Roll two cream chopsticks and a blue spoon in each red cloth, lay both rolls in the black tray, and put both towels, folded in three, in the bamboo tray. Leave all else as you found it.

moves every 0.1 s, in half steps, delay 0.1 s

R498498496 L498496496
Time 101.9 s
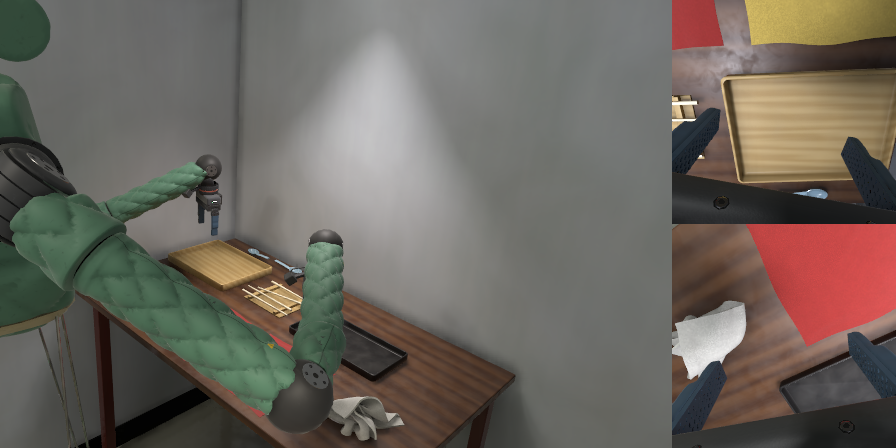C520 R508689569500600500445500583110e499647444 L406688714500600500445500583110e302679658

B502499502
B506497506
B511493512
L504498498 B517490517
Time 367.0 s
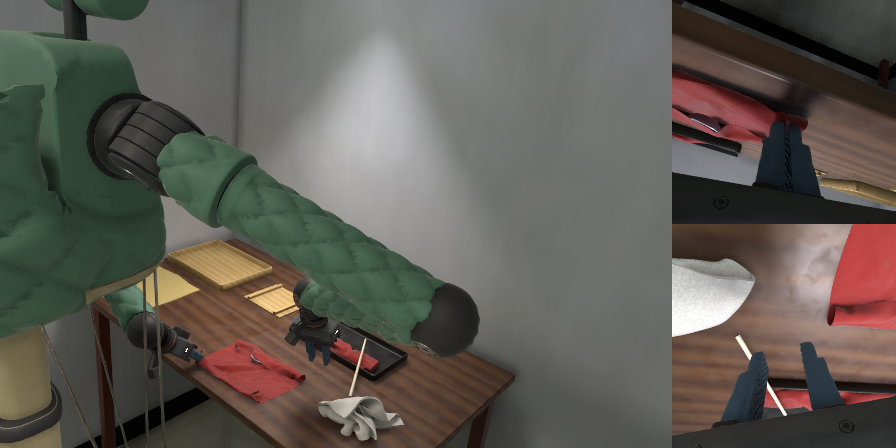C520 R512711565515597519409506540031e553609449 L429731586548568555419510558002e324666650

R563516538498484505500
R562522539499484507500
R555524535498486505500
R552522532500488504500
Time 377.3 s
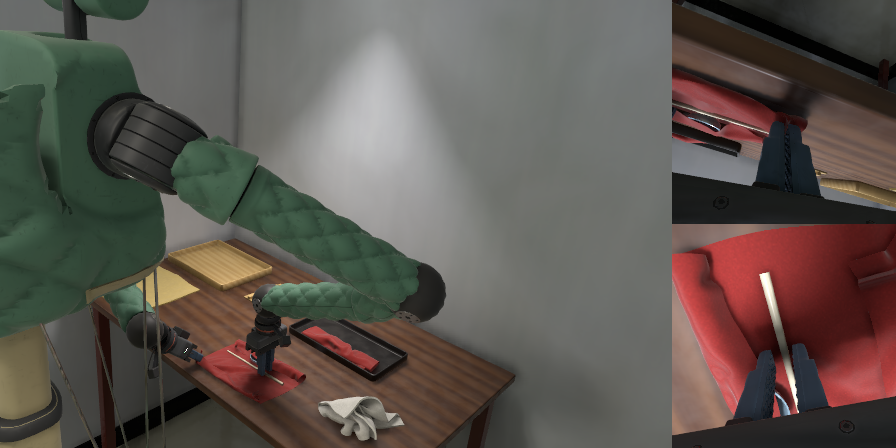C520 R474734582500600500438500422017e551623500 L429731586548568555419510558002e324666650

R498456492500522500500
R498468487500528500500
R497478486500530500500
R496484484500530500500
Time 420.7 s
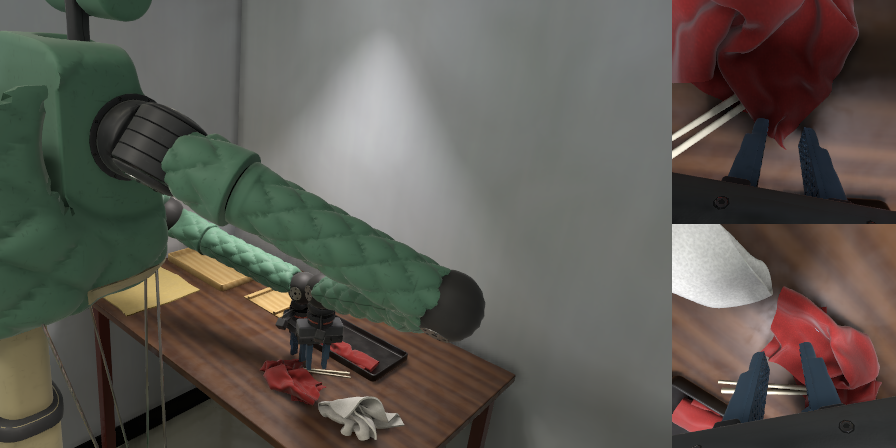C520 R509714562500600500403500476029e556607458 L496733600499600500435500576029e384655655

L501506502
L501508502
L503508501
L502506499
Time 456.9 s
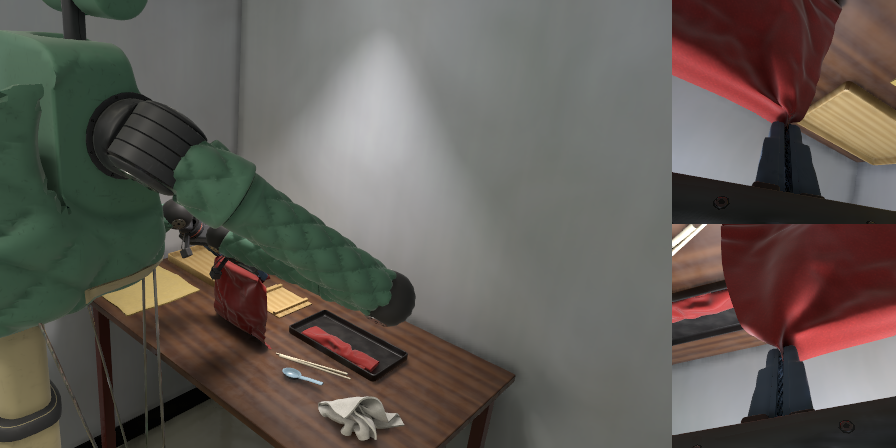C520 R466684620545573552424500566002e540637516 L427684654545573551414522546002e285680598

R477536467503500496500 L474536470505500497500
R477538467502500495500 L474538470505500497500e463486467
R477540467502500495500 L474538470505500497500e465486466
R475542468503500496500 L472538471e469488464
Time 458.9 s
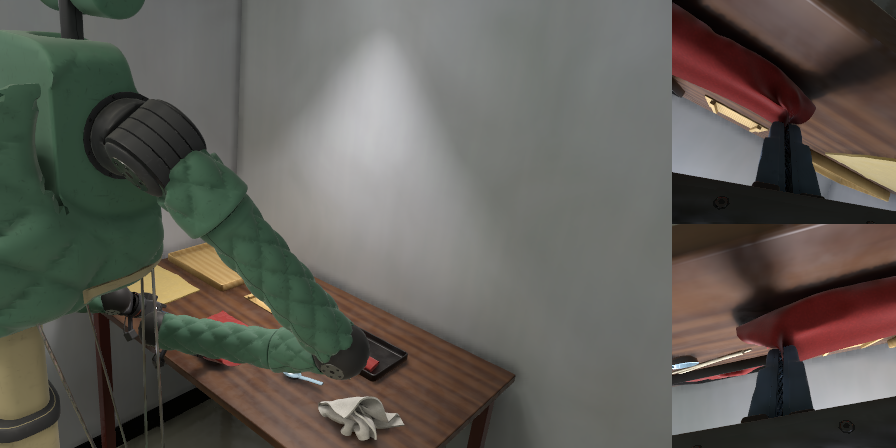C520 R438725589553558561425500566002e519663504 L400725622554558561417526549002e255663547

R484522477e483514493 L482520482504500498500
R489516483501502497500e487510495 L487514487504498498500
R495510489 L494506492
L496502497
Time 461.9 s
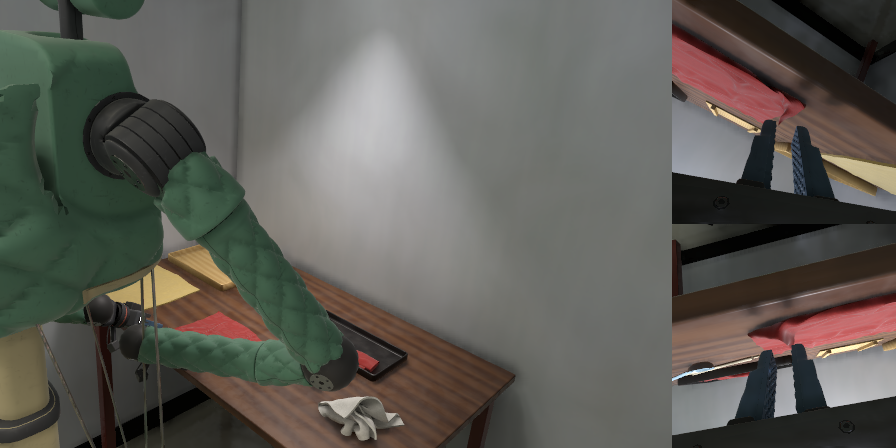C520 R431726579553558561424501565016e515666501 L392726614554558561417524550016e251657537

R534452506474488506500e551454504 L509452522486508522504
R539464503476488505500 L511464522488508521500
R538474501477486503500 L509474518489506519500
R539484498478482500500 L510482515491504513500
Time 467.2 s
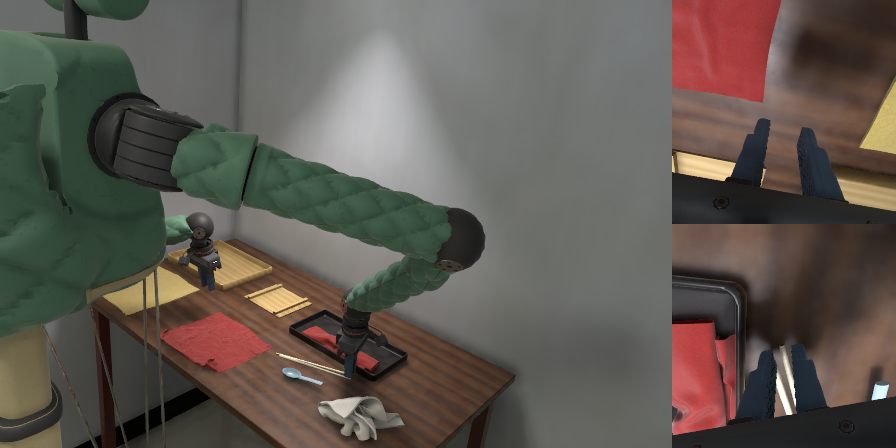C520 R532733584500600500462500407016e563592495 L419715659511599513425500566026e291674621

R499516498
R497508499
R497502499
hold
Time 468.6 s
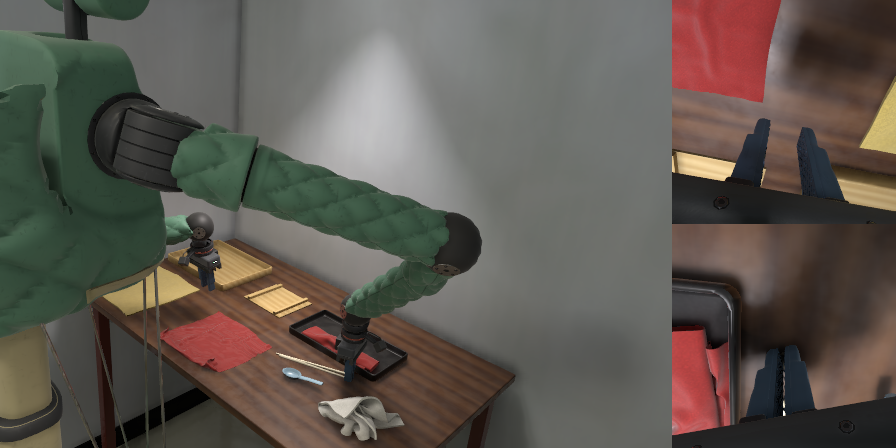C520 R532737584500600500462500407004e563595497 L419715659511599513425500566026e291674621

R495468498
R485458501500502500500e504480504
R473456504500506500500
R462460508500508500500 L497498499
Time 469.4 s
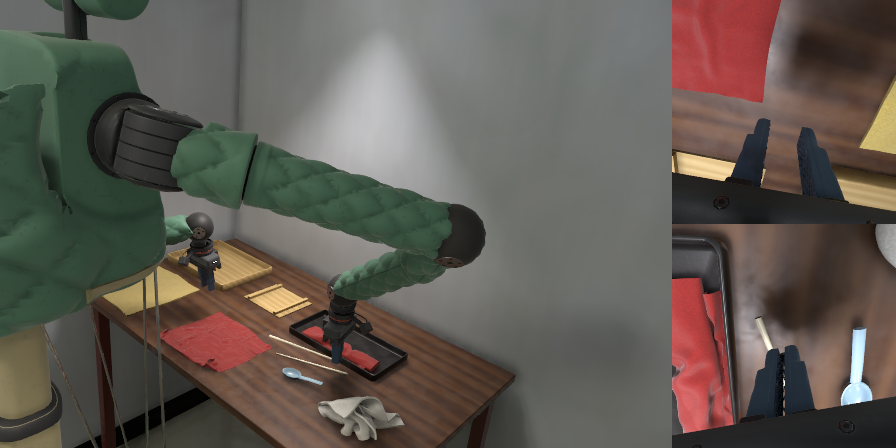C520 R522724586500600500456500410004e564591496 L419715659511599513425500566026e291674621

hold
R497498499
hold
R496498500
R483498502500502500500
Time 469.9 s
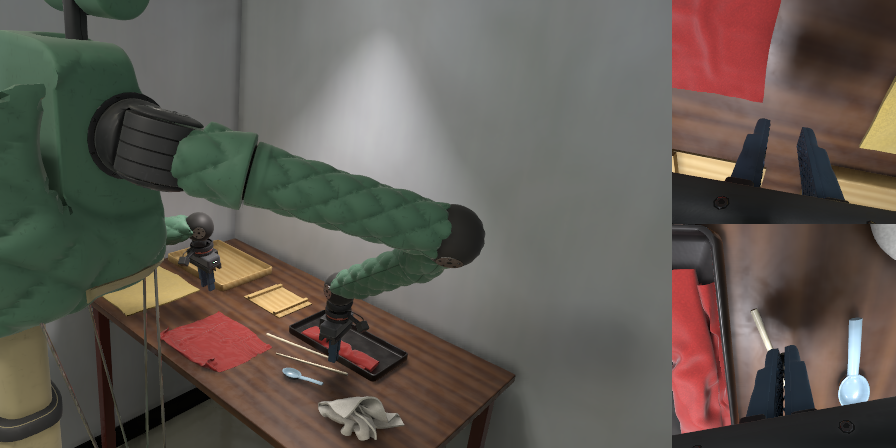C520 R520724587500600500456500410004e563591497 L419715659511599513425500566026e291674621

R467496505500504500500
R447498510500506500500e493514535
R436498514500508500500e490518543
R433498513500508500500e487524542
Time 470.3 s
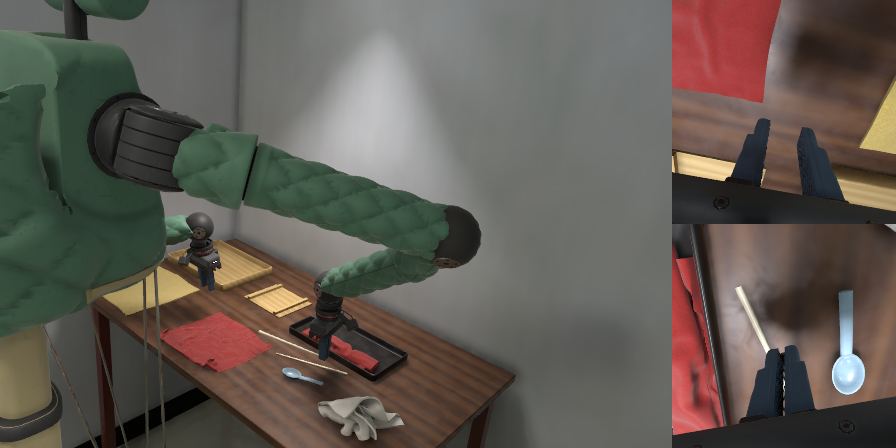C520 R512724589500600500452500412004e563593501 L419715659511599513425500566026e291674621

R431500514500508500500
R431500514500508500500
R431500514500508500500
R432502516500508500500
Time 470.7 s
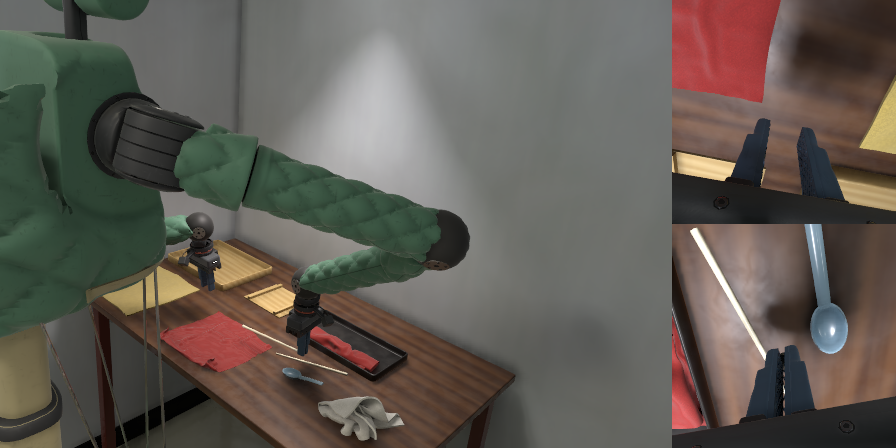C520 R497725592500600500447500415004e560598508 L419715659511599513425500566026e291674621

R431502518500508500500e481528547
R431504518500510500500e479528548
R433506518500510500500e476534546
R433508518501508502500e475534544
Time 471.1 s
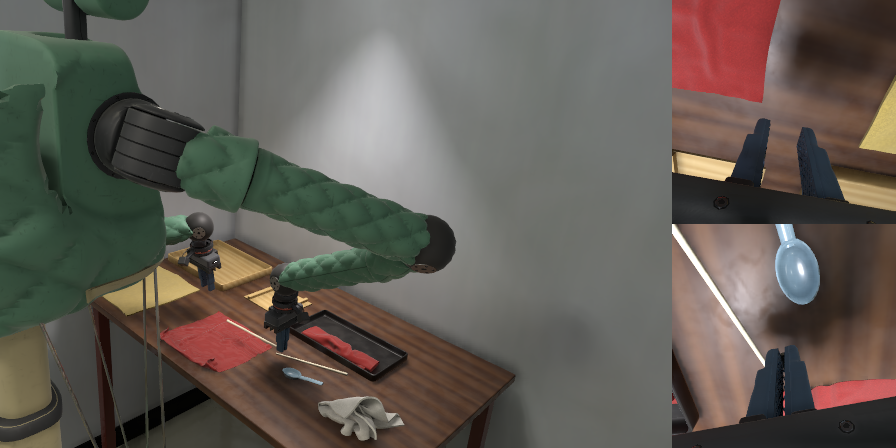C520 R482726597500600500441500419004e556605517 L419715659511599513425500566026e291674621

R435510517503508501500e473532545
R435512517502508499500e470536544
R436514516500506500500e468538543
R444522512500506500500e468538538
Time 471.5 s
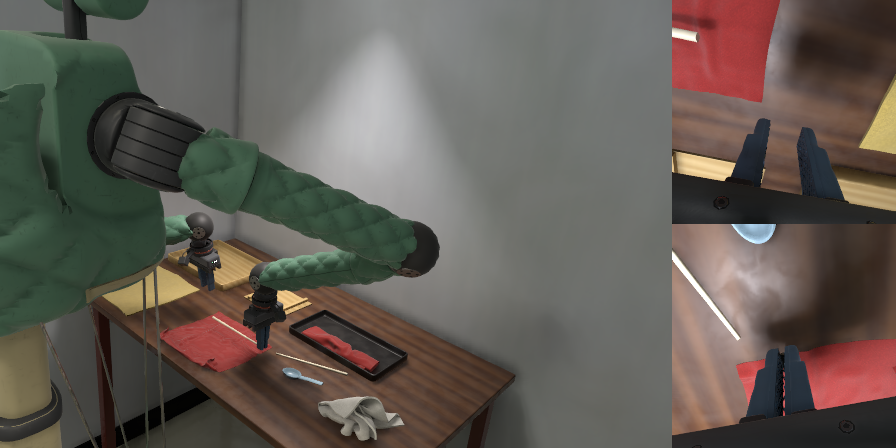C520 R468729601500600500436500423004e551612526 L419715659511599513425500566026e291674621

R456528511
R473528504501502502500
R494522501
R501510497
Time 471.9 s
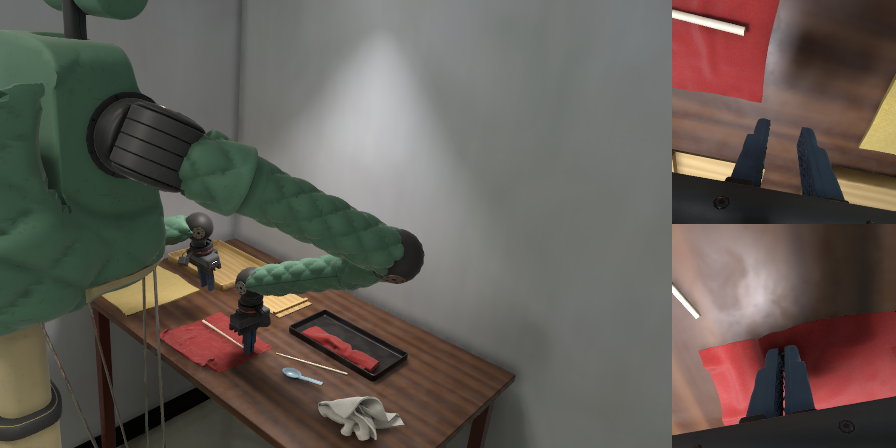C520 R460735604500600500434500425004e545619532 L419715659511599513425500566026e291674621

R500502496
hold
hold
hold
hold
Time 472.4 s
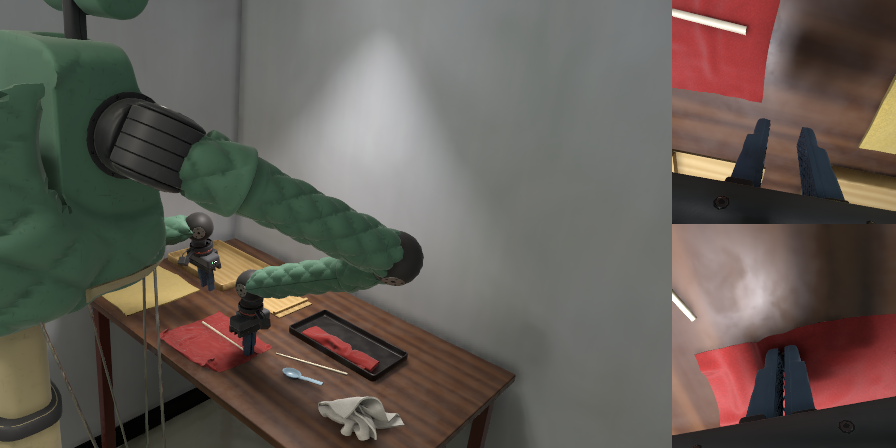C520 R460736603500600500434500424004e544620532 L419715659511599513425500566026e291674621

R501498497
R503498496
hold
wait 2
R499498498499500498510
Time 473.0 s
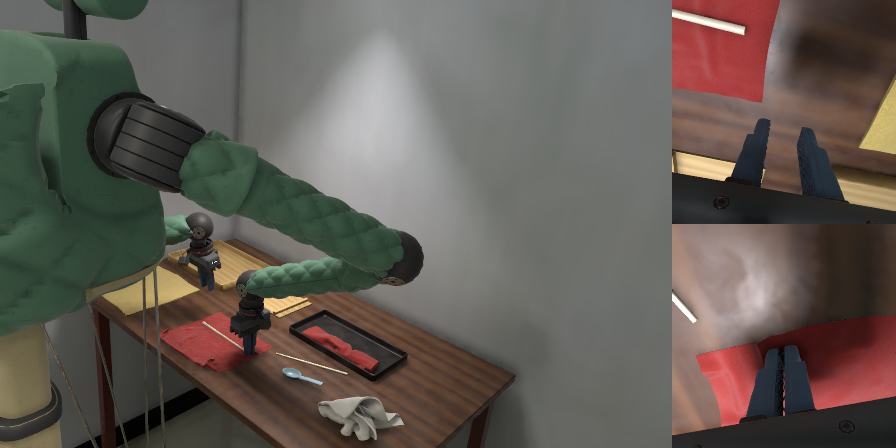C520 R461736603500600500434500424004e545620532 L419715659511599513425500566026e291674621

R501498497499502498509
hold
hold
hold
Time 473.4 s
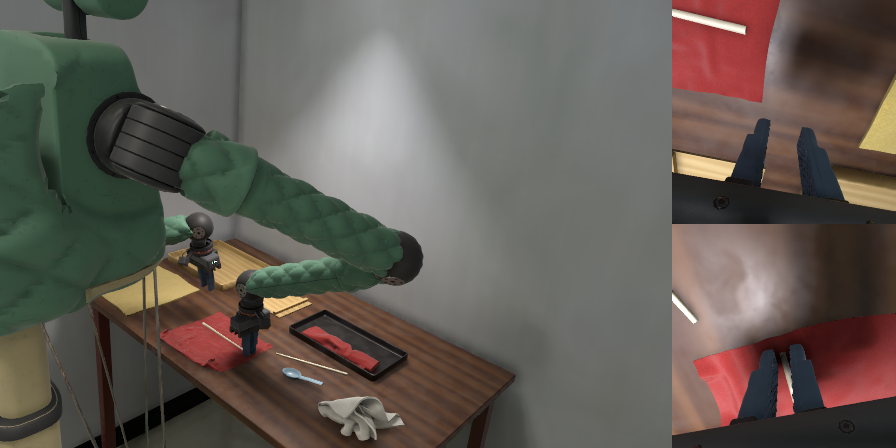C520 R461736603501600500434500425013e544620532 L419715659511599513425500566026e291674621

hold
R500480496
R504462496500498500504
R523456493501492502500
R545458491501488502507
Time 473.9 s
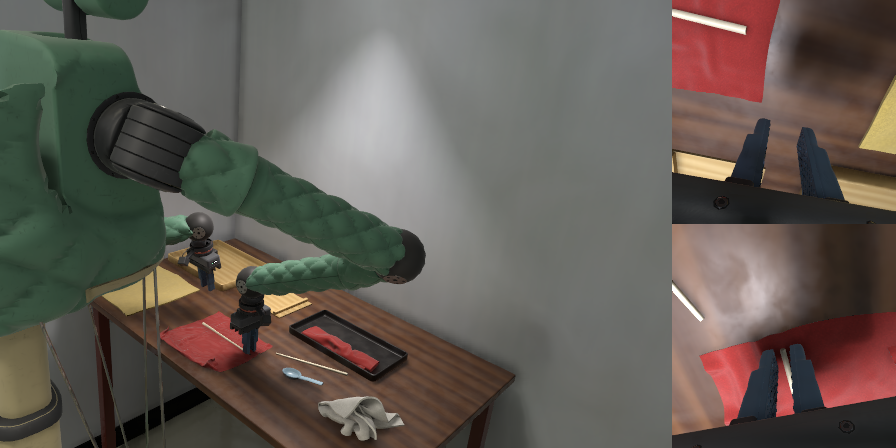C520 R461732603500600500434500425013e546618532 L419715659511599513425500566026e291674621

R565464488500486500500e533446477
R576476487500484500500
R581486487500484500500
R576494487500484500500
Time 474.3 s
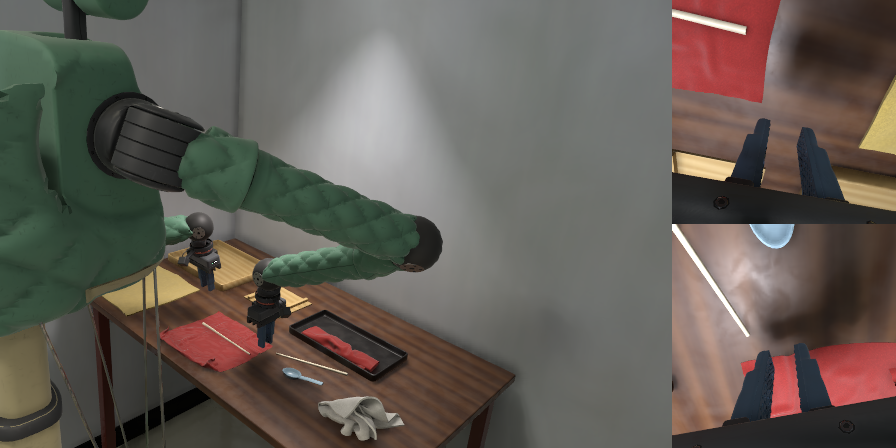C520 R474725601500600500443500418020e553608525 L419715659511599513425500566026e291674621

R577496489500484500500
R577498489500484500504e518468473
R577500489500484500500e515470477
R572500491502484499500e513474480
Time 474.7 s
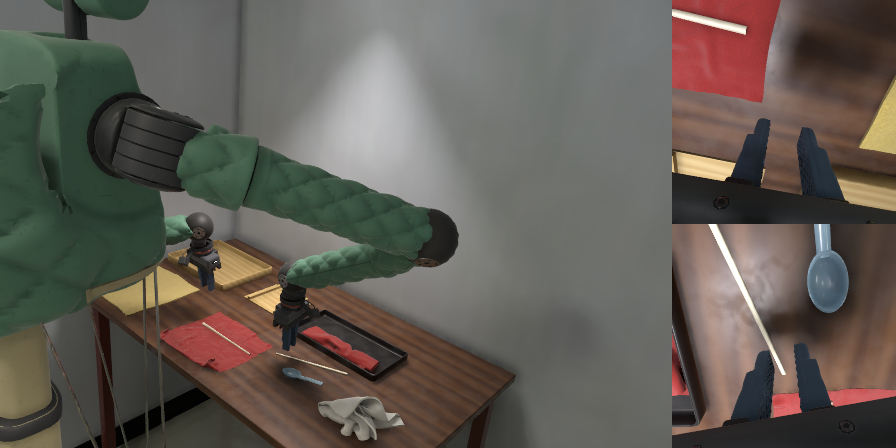C520 R491725598500600500453500412020e558600517 L419715659511599513425500566026e291674621

R562506490502486499500
R549510491499488498500
R535516494499492498500
R522520496500496500500
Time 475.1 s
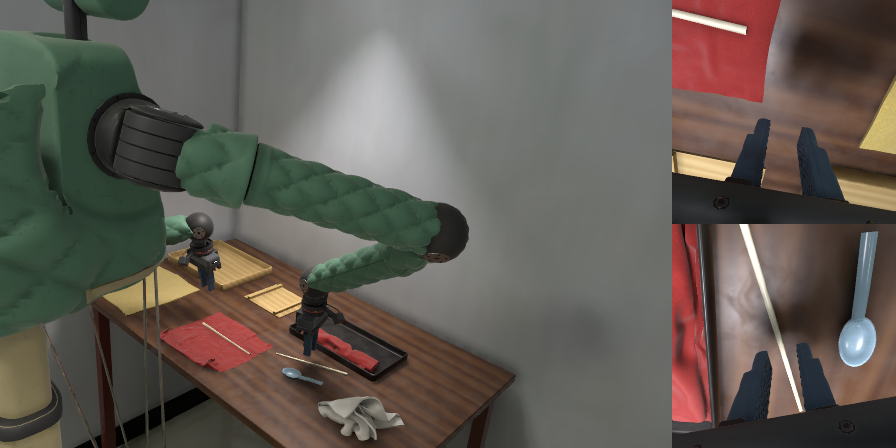C520 R505726597500600500463500407024e560596512 L419715659511599513425500566026e291674621

R509514496500498500500
hold
hold
hold
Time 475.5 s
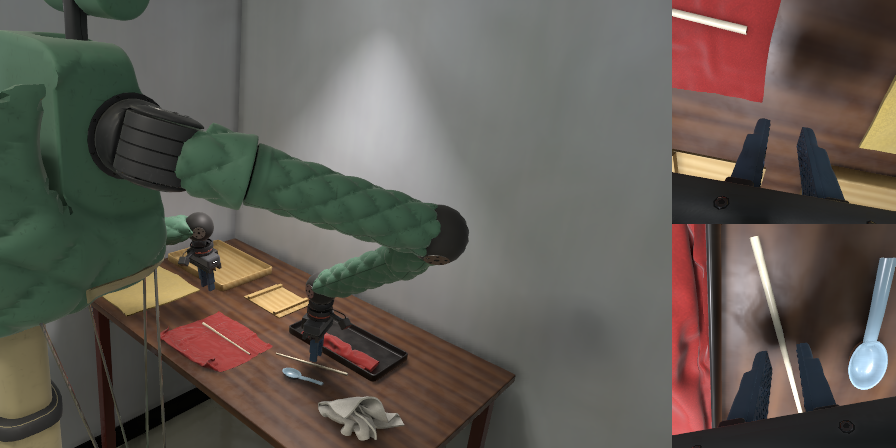C520 R508730596500600500465500406024e560597512 L419715659511599513425500566026e291674621

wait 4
R497502499500500500497
R498508501500500500495
R500514500
R499518498
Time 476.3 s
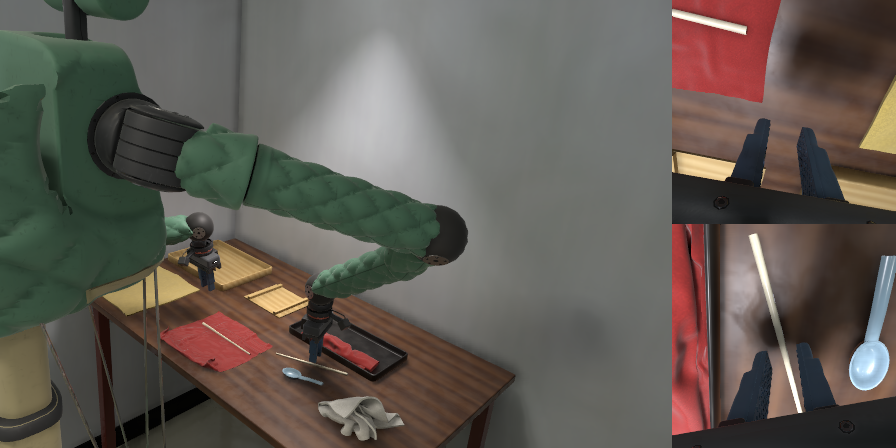C520 R508731596500600500465500406019e560598512 L419715659511599513425500566026e291674621

R499518498
R499516498500500500497
R499512498
R499508498
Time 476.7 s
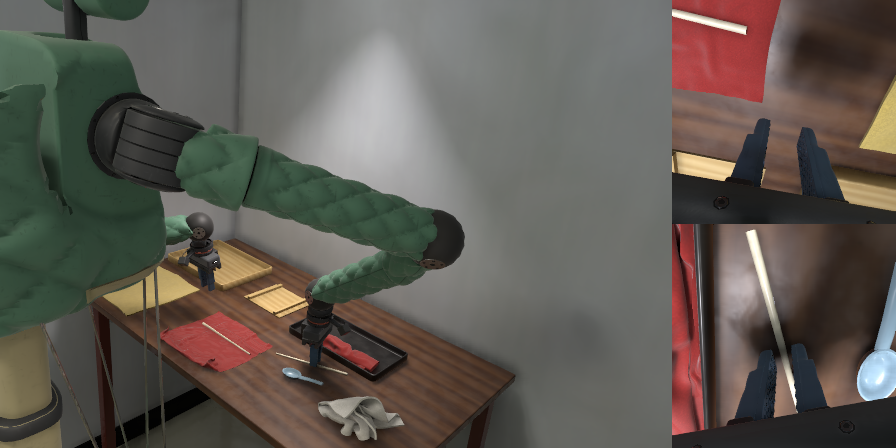C520 R508735596500600500465500406016e559600513 L419715659511599513425500566026e291674621

hold
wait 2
R499498498500500500493
hold
hold
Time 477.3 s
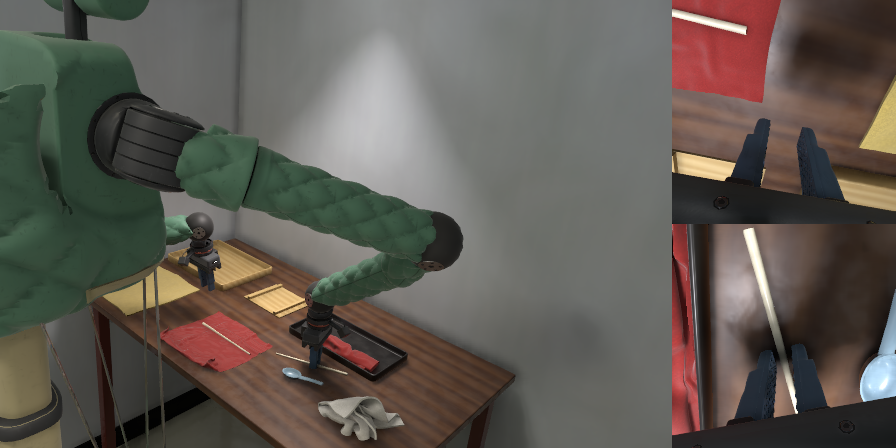C520 R508736596500600500465500406016e558601513 L419715659511599513425500566026e291674621

hold
R499498498502500499497
hold
R499498498500500500500
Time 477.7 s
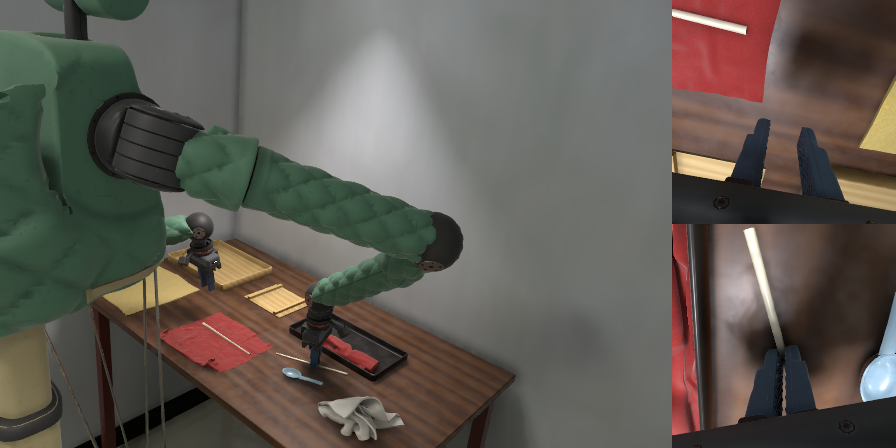C520 R508737596500600501465501406005e558601513 L419715659511599513425500566026e291674621

hold
R497498499500500500497
hold
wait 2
R496482497e502488508
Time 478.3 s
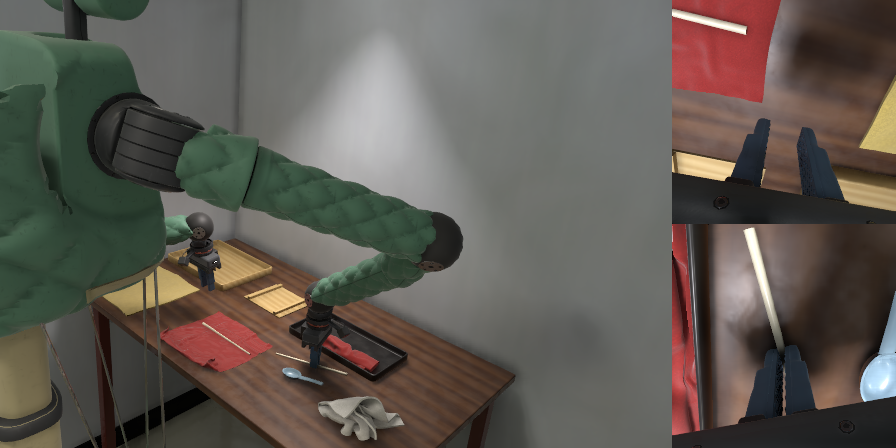C520 R508737597500600500465500406005e558601513 L419715659511599513425500566026e291674621

R493466499
R478458504500504500500
R461462506500510500500
R444464514500512500500
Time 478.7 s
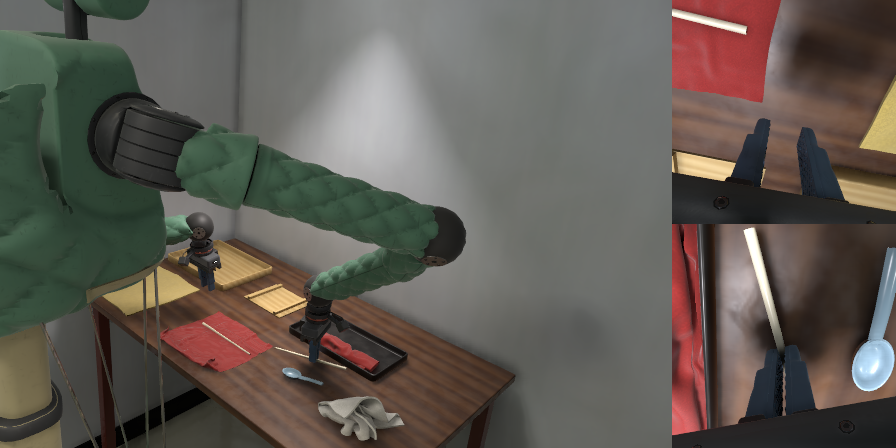C520 R506731597500600500464500407005e559598513 L419715659511599513425500566026e291674621

R432470520500512500500
R427480520500510500500e484512548
R430488521500510500500e480518550
R432494520500510500500
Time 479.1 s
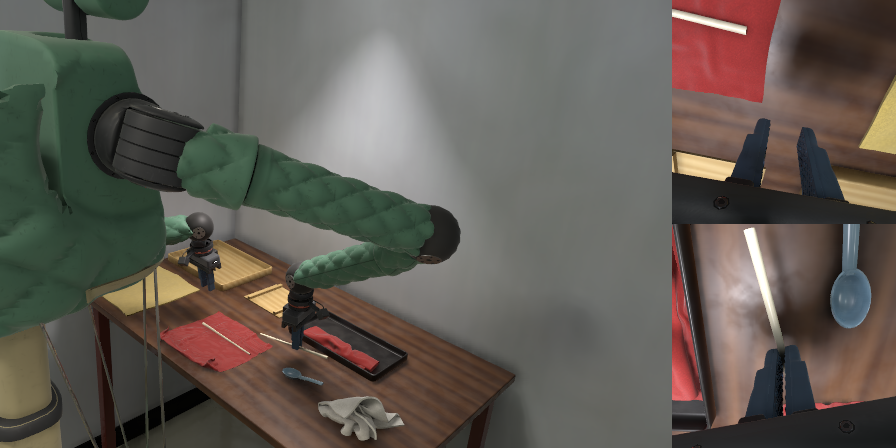C520 R492725601500600501456501410005e557600519 L419715659511599513425500566026e291674621

R433498518500510500500
R436498518500510500500
R434500519500510500500
R434502519500510500500e470528548
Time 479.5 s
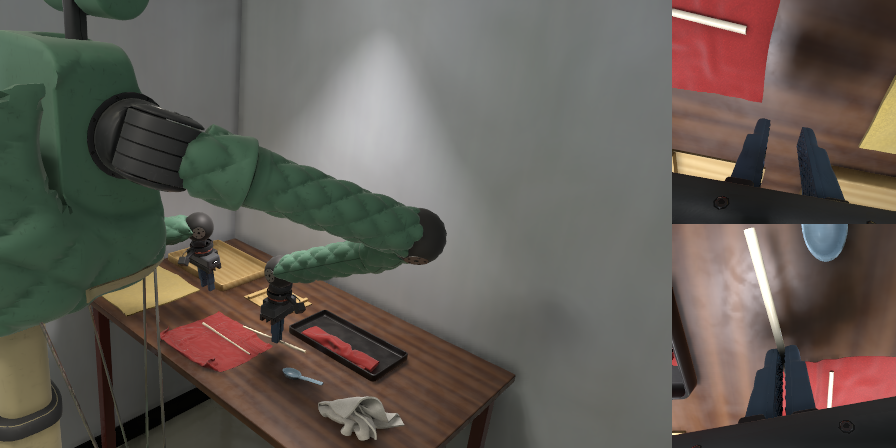C520 R478725606500600500449500414005e553606528 L419715659511599513425500566026e291674621

R436502518500510500500e469526546
R433504518501510502500e468530543
R431504518501510502500
R437504518502508499500
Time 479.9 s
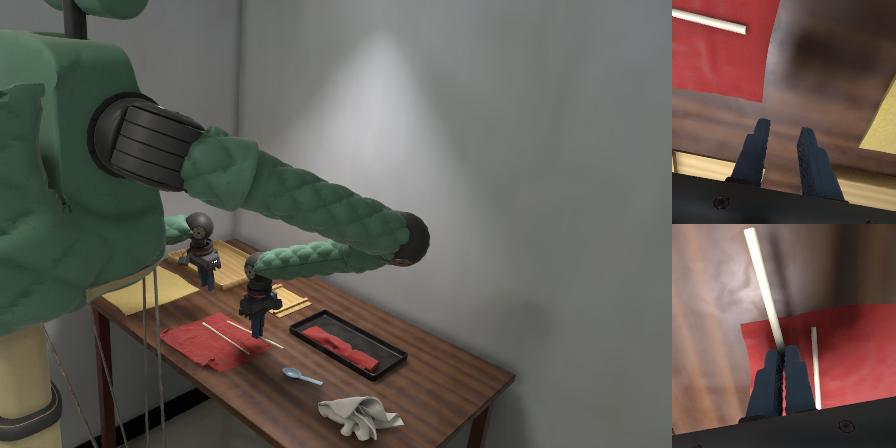C520 R463726611500600500442500418005e546612538 L419715659511599513425500566026e291674621

R436506516502508499500
R433510518500510500500
R436512518500508500500e457532544
R444518514500506500500e460528537
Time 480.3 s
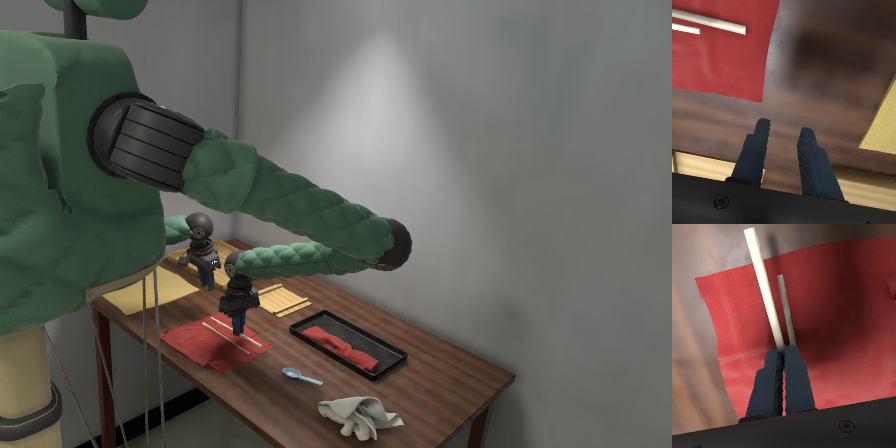C520 R449728616500600500437500423005e538619546 L419715659511599513425500566026e291674621

R454522511
R476522505
R493518499
R501510497
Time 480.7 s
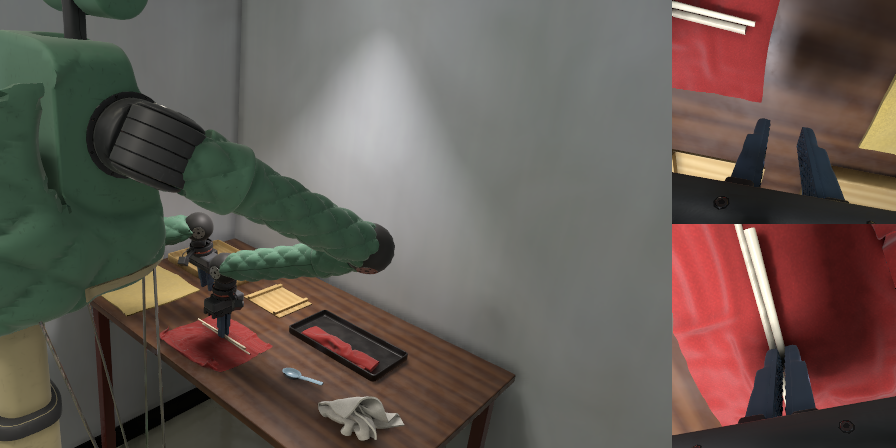C520 R439733619500600500435500424005e531625552 L419716659511599513425500566026e291674621

hold
R501498497500502500500
hold
hold
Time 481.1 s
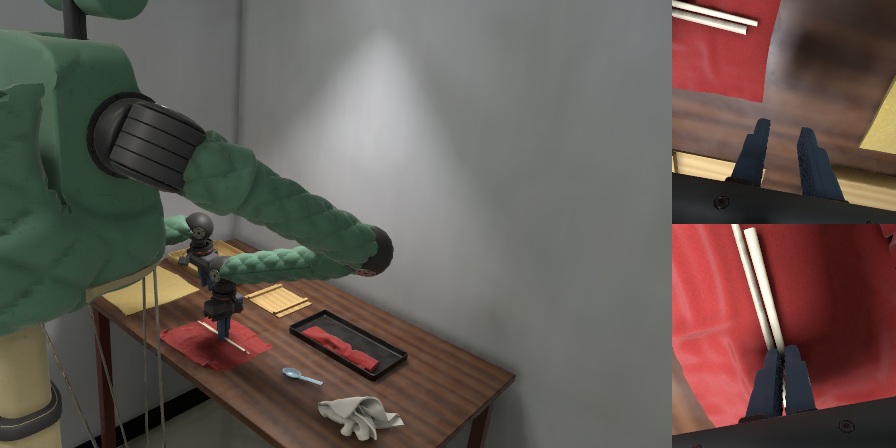C520 R439735619500600500434500425005e531626552 L419715659511599513425500566026e291674621

R499496498500500500510
R499496498500500500508
hold
hold
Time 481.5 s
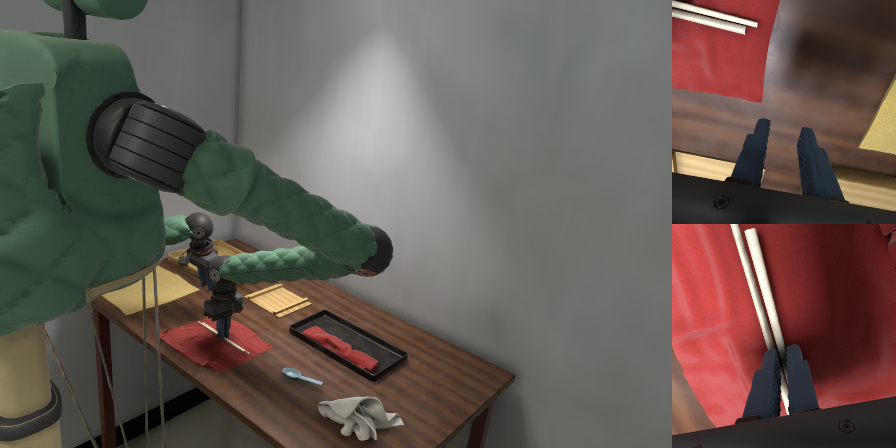C520 R439734619500600500434500425015e531626552 L419715659511599513425500566026e291674621

hold
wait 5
R502498495
hold
hold
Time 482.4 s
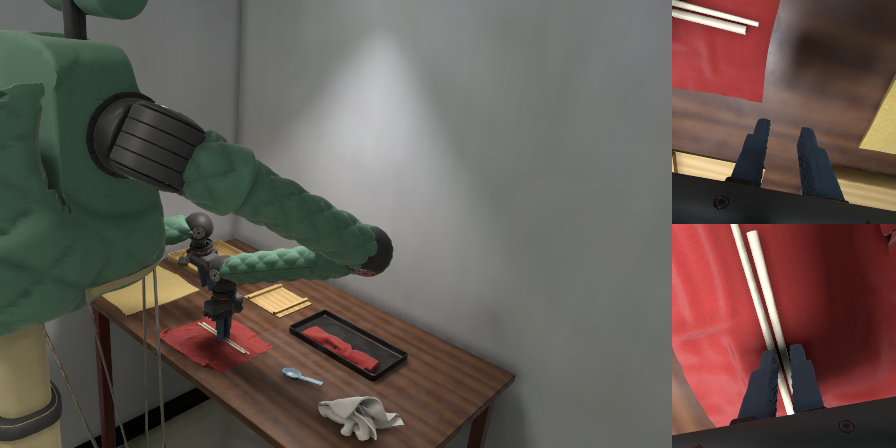C520 R439734619500600500434500425013e531626552 L419715659511599513425500566026e291674621

hold
R504480496
R511462490502498499504
R531454476502496499500
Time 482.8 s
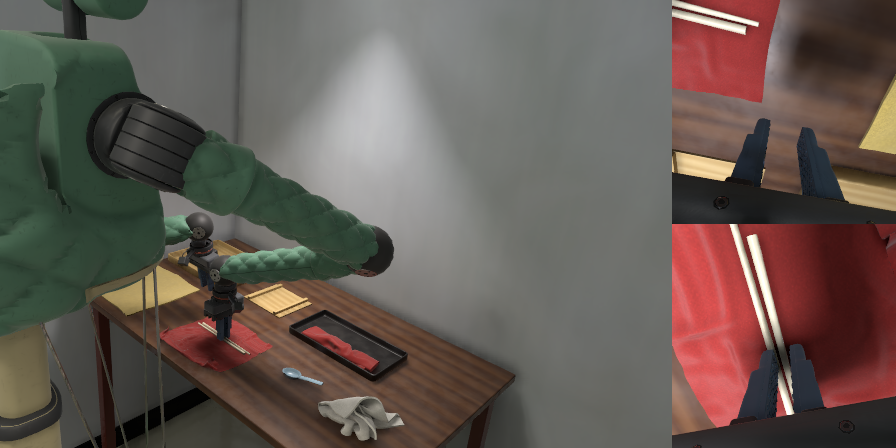C520 R440733618500600500434500425013e532625551 L419715659511599513425500566026e291674621

R550454462500494500506e548456465
R563464451500494500500e551454455
R572474447500494500500e552458443
R574486446498494501500e548466439
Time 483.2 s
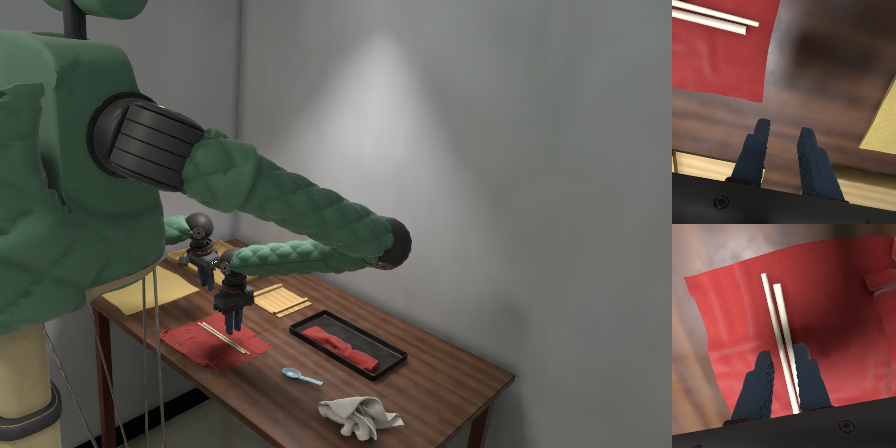C520 R449724611501600501437501422020e541617544 L419715659511599513425500566026e291674621

R569494450498494501505e541470439
R569496450500494500500e539470438
R571496449500494500500e536468438
R574496448500494500500e534468434
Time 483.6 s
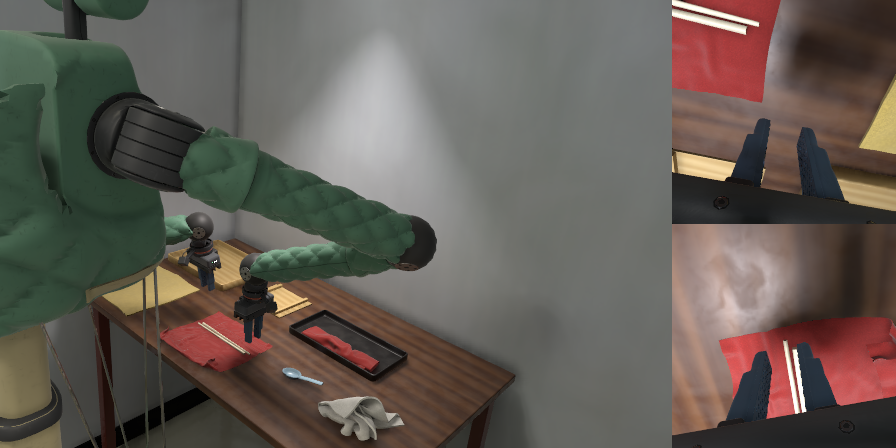C520 R465722600500600500440500420025e551610529 L419715659511599513425500566026e291674621

R573496448500494500504e530470434
R573498448500494500500e528468435
R572498451500494500503
R572498451500494500500
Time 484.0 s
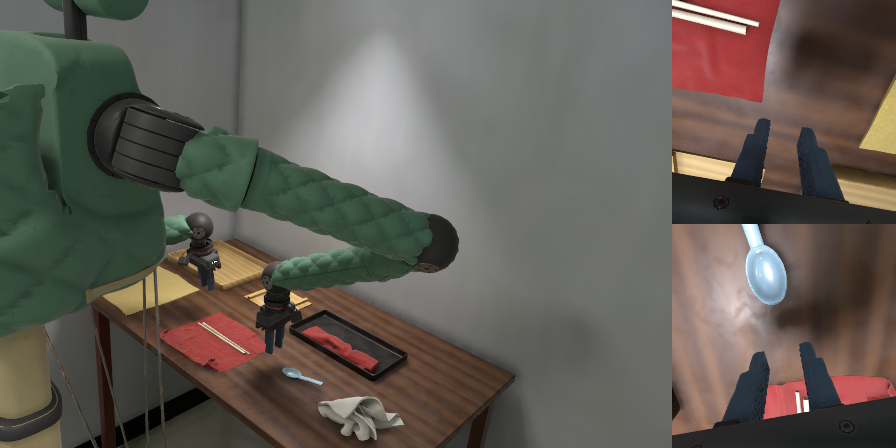C520 R481722589500600500444500417029e558602513 L419715659511599513425500566026e291674621

R566500454500494500500
R560506459499494498500
R550514466499496498500e507486470
R537520475500498500500e503494483
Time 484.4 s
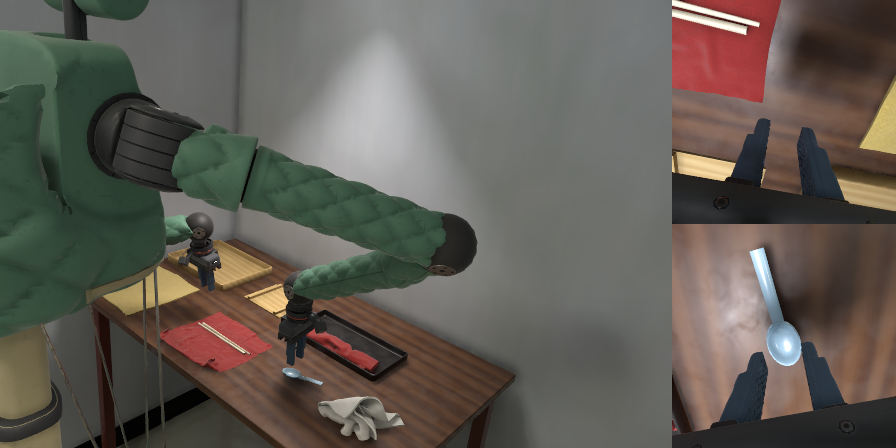C520 R496723579500600500448500414032e562597499 L419715659511599513425500566026e291674621

R525520483500498500503
R513512491
hold
hold
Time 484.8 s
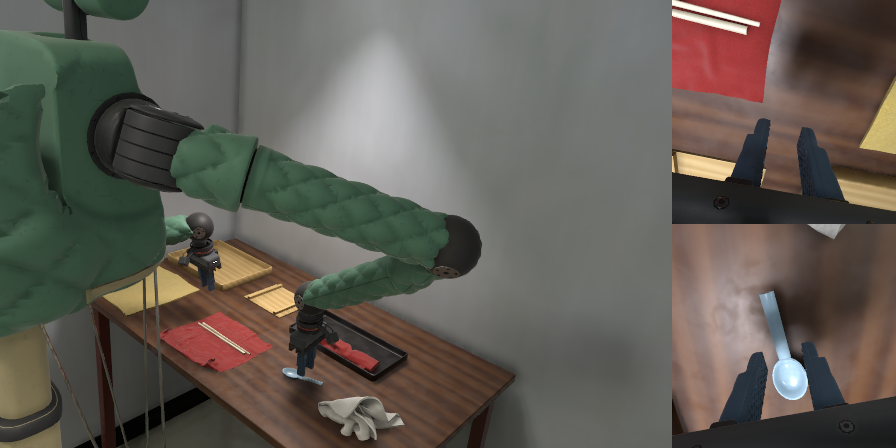C520 R502727575500600500450500414035e562596495 L419715659511599513425500566026e291674621

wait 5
R497498499
R496498500
hold
hold
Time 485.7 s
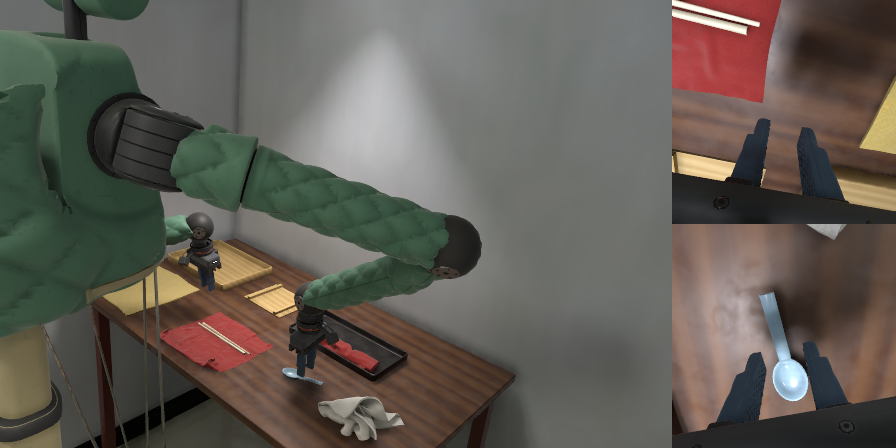C520 R502727575500600500450500414035e562596495 L419715659511599513425500566026e291674621

hold
R500502500500500500497
R500510500500500500495
R498518501
R498520501500498500497
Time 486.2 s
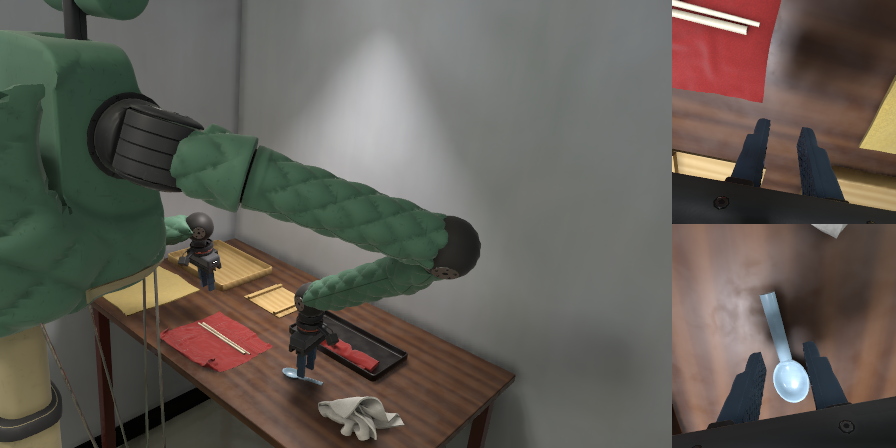C520 R502728576500600500450500414030e562597496 L419715659511599513425500566026e291674621

R500520500
R499518498
R497514499
R497508499
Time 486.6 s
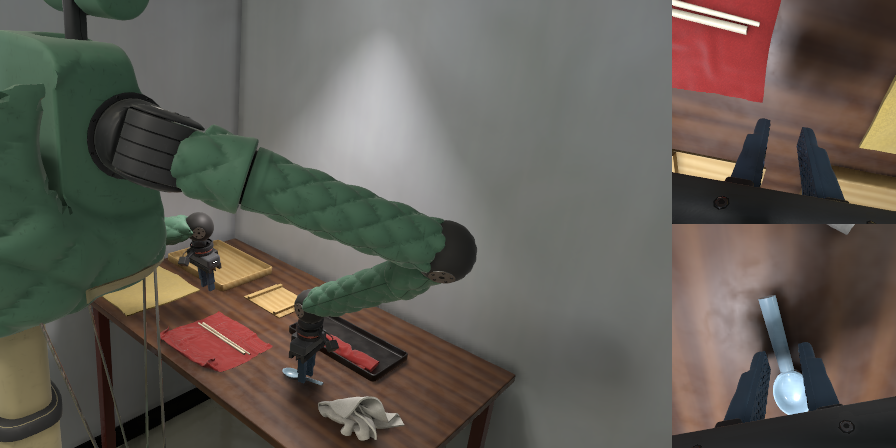C520 R502733576500600500450500413027e561600497 L419715659511599513425500566026e291674621

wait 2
R499498498
hold
R499498498500500500495
hold
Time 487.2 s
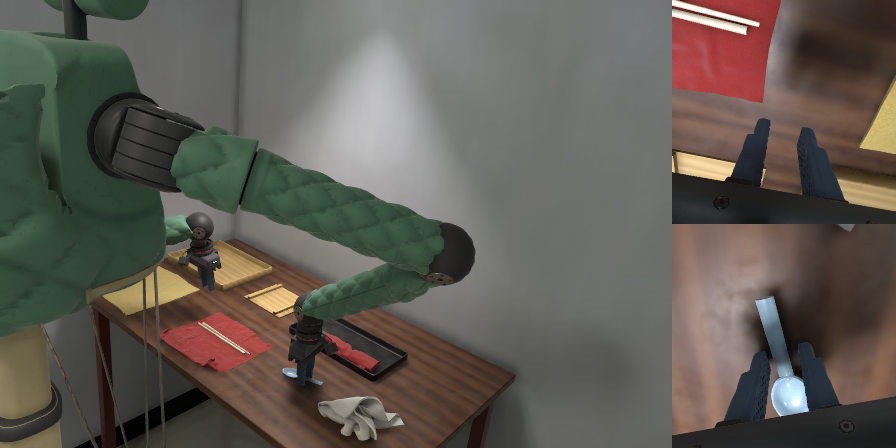C520 R502735576500600500450500413027e561601497 L419715659511599513425500566026e291674621

R500498500500500500495
R500498500500500500495
hold
R497496499502500499495
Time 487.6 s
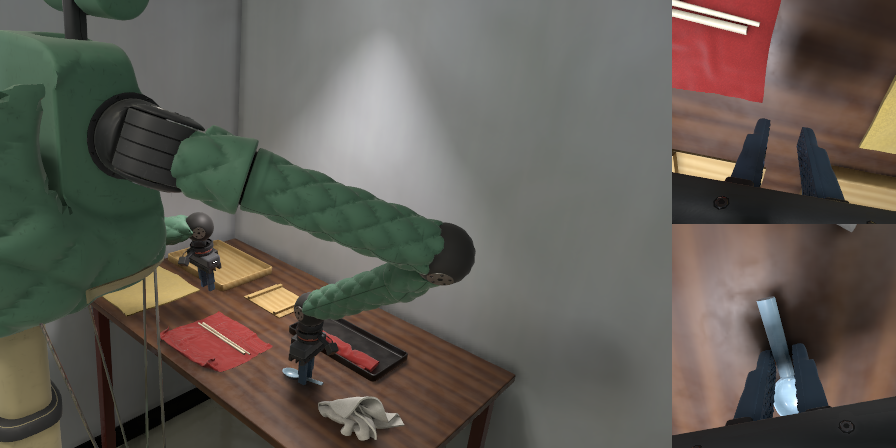C520 R502735576500600500450500413017e561601497 L419715659511599513425500566026e291674621

hold
R499498498500500500497
R499498498
R499498498500500500497
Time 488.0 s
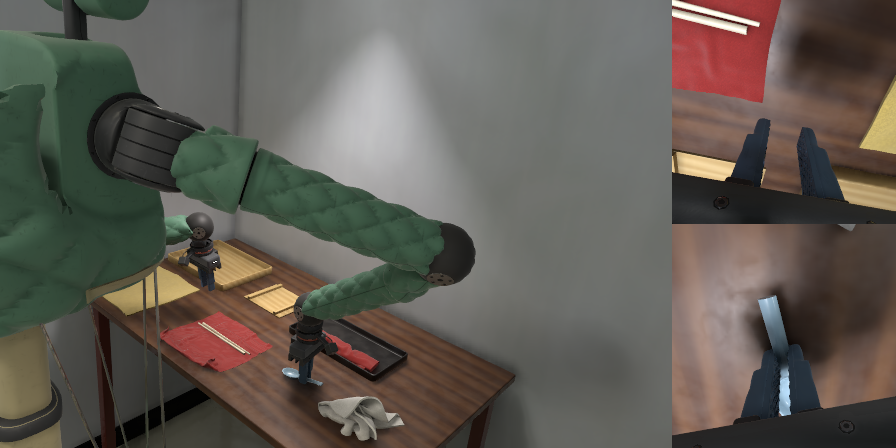C520 R502735576500600500450500413010e561601497 L419715659511599513425500566026e291674621

hold
hold
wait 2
R494482501
R487466502499502498500
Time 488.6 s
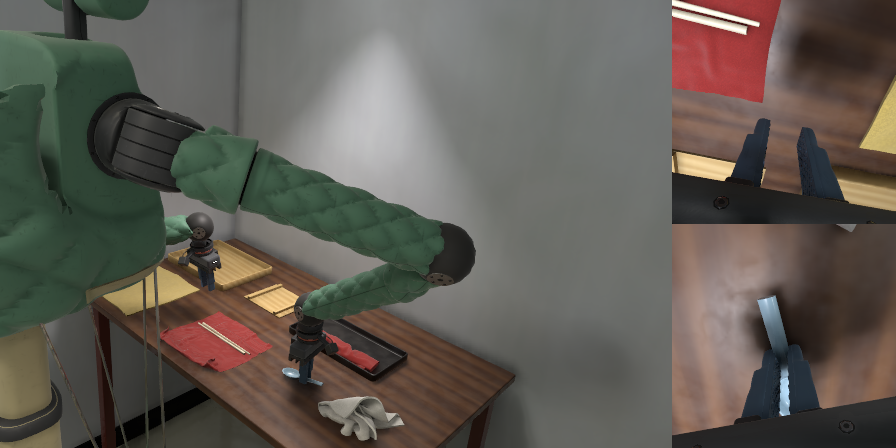C520 R502735576500600500450500413009e561601497 L419715659511599513425500566026e291674621

R471462510500504500500e501490520
R453466519500506500500e497498535
R437472527500506500500e492510546
R429476533500506500500
